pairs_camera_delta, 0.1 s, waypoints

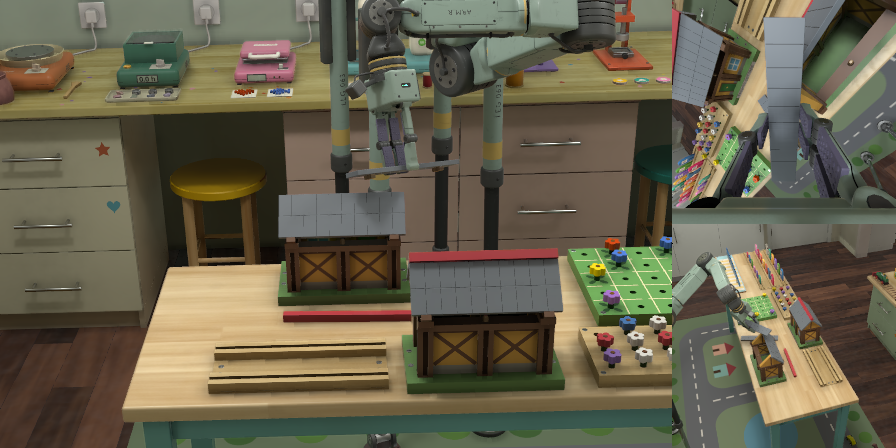R 112 -105 1724, 15 99 -3, -51 10 85, 36. Base. Camera 831, -3 -91 -41

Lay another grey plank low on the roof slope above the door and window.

position x=-26 y=+3 z=+12 rotation rx=-3.7 ry=+8.6 rz=+0.5 grip=-14 | base forward=+0 left=+0 turn_left=+0.0
